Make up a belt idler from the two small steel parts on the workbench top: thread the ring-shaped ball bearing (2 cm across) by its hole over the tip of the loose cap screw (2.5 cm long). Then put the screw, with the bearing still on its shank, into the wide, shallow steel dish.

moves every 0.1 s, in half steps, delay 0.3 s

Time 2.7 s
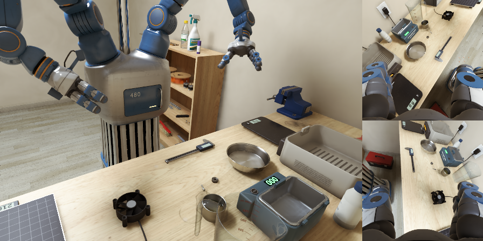C527 R448559394578560514537473411115t500428616i515570617m485570617e395463430 L563547474488567427405514528115t500572616i515429617m485429617e531450543

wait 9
Ri500499500m500499500
Rt500500499i500496501m500496501
Rt500515505i500480505m500480505
Rt500517505i500479505m500479505
Rt500519504i500490504m500490504
Rt500516502i500487503m500480502
Rt500514500i500488503m500479500
Rt500513498i500485502m500479500
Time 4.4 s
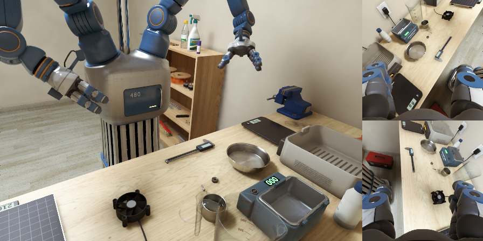C527 R448559394578560514537473411099t500437619i515558621m485558621e395463430 L563547474488567427405514528115t500572616i515429617m485429617e531450543

Rt500511497i500484501m500479497
Rt500510496i500483500m500480495
Rt500508497i500483499m500480494
Ri500484498m500481492
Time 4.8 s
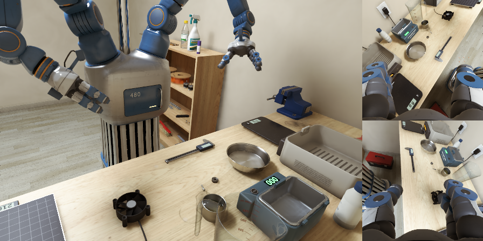C527 R448559394578560514537473411066t500454620i515546624m485539623e395463430 L563547474488567427405514528115t500572616i515429617m485429617e531450543

Ri500484497m500483492
Ri500484496m500485492
R504500498500502500500i500485496m500486493
R517500490502506501500i500485495m500487493
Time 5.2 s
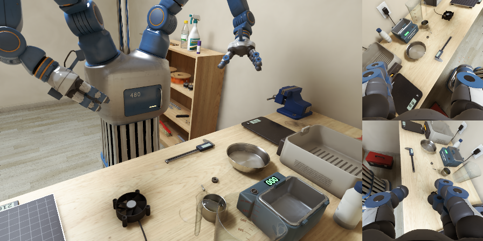C527 R448559394578560514537473411037t500464617i515529624m485518618e395463430 L563547474488567427405514528115t500572616i515429617m485429617e531450543

R536500479503512502500i500486494m500488492e506504495
R555498469505518503500i500485492m500488490e510506492
R573494460506526502500i500486491m500489489e514508490
R591488455509532501500i500487491m500489489e517510490
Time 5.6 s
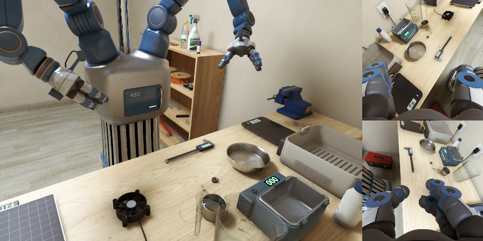C527 R450559392578561512534474410018t500465616i515511620m485501609e396463429 L563547474488567427405514528115t500572616i515429617m485429617e531450543

R605480453513540499500m500490490e521512487
R618470452518546495500m500491489e523514487
R628458454524554490500i500497498m500493491e526514486
R631446461532560485500e528516488
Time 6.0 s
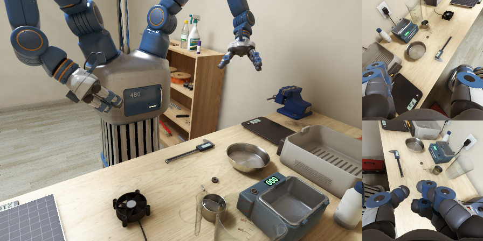C527 R465558385579562502519479404006t500465616i515498612m485490600e398465427 L563547474488567427405514528115t500572616i515429617m485429617e531450543

R630434472538562483500e531516487
R625426484543566479500e530516489
R618418498551568474500e530516489 L499498502
R603418512557566473500e528518488
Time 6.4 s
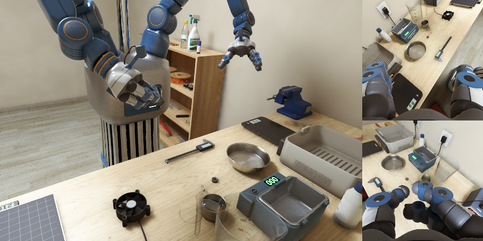C527 R492550375580558482480497402000t500465616i515493609m485482590e404468424 L563547474488567427405514528115t500572616i515429617m485429617e531450543

R583422520561564474500e525520488
R552448516560562483500e522522489
R517482507557558495500e521524487
R495504507554552503500e516526487
